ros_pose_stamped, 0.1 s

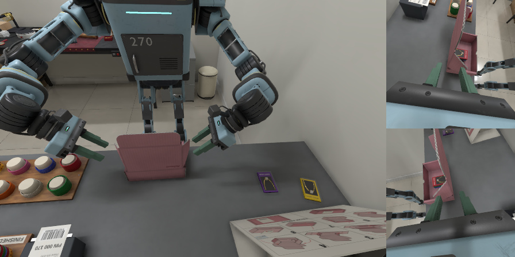R 584 -143 951, 1 69 -73, 100 1 2, 42. L 583 148 951, -1 -70 -72, -100 2 -1, 42. Base. Camera 940 86 1374, -71 9 -69, 10 99 3
right_pose: {position: {x: 0.5839, y: -0.1433, z: 0.9509}, orientation: {x: -0.652, y: -0.662, z: -0.267, w: 0.258}}
right_gripper: {position: 0.0420}
left_pose: {position: {x: 0.5833, y: 0.1482, z: 0.9508}, orientation: {x: 0.646, y: -0.664, z: 0.265, w: 0.266}}
left_gripper: {position: 0.0423}
base: {forward: 0.0000, left: 0.0000, turn_left: 0.000}

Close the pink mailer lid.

right_pose: {position: {x: 0.5879, y: -0.1343, z: 0.9239}, orientation: {x: -0.651, y: -0.662, z: -0.265, w: 0.259}}
left_pose: {position: {x: 0.5862, y: 0.1433, z: 0.9227}, orientation: {x: 0.651, y: -0.658, z: 0.270, w: 0.267}}
base: {forward: -0.0001, left: 0.0000, turn_left: 0.000}
